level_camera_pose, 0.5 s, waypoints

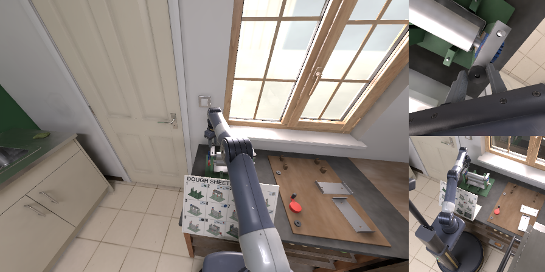R 56 593 674, 0 100 -1, -75 -1 -66, 37. Base. Camera 798, 0 61 79, 100 0 0
R514648418500600499425499434037 B500500500

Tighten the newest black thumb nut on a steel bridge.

R514648418500600499533499406037
